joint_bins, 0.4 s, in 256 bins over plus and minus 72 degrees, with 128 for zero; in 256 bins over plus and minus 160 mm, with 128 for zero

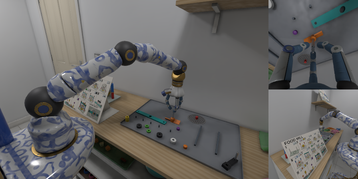R joints 29 58 2 54 -2 68 -58, 607 -288 99, 0 0 -100, 86 51 0, 26, tips 0 -21 147, 18 11 147, -18 10 147. Torso joints 579. Base. Camera -93 -483 504, 76 53 -38, 57 -82 0

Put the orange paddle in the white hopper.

128 129 128 128 128 126 128 39 128 128 128 127 128 128 129 128 128 128 128 128 128
